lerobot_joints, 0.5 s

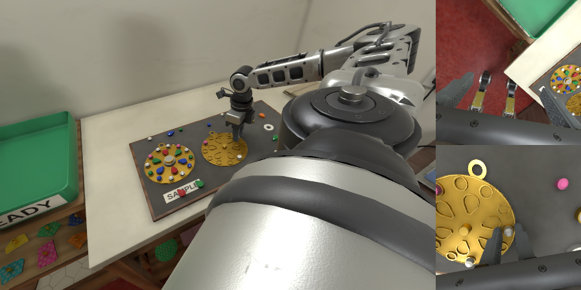R joints 82 103 -106 104 86 -67 1, 264 -530 809, 0 0 -100, 0 -100 0, 21. L joints 110 6 -86 70 -73 102 -114, 462 -12 1089, 0 0 -100, 0 -100 0, 110. Torso joints 377. Base. Head -60 45. Camera 81 -70 1252, 35 -61 -71, -87 -50 0
{"right_j1.pos": 82.4, "right_j2.pos": 103.3, "right_j3.pos": -105.9, "right_j4.pos": 104.0, "right_j5.pos": 85.8, "right_j6.pos": -67.0, "right_j7.pos": 1.2, "right_grip.pos": 19, "left_j1.pos": 109.8, "left_j2.pos": 6.4, "left_j3.pos": -86.4, "left_j4.pos": 69.8, "left_j5.pos": -73.2, "left_j6.pos": 101.9, "left_j7.pos": -114.2, "left_grip.pos": 100, "t1.pos": 376.8, "forward.pos": 0.0, "left.pos": 0.0, "turn_left.pos": 0.0, "pan.pos": -60.0, "tilt.pos": 45.1}

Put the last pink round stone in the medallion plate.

{"right_j1.pos": 83.5, "right_j2.pos": 98.8, "right_j3.pos": -101.0, "right_j4.pos": 91.3, "right_j5.pos": 90.6, "right_j6.pos": -72.6, "right_j7.pos": -7.8, "right_grip.pos": 24, "left_j1.pos": 109.8, "left_j2.pos": 6.4, "left_j3.pos": -86.4, "left_j4.pos": 69.8, "left_j5.pos": -73.2, "left_j6.pos": 101.9, "left_j7.pos": -114.2, "left_grip.pos": 100, "t1.pos": 376.9, "forward.pos": 0.0, "left.pos": 0.0, "turn_left.pos": 0.0, "pan.pos": -59.9, "tilt.pos": 45.1}
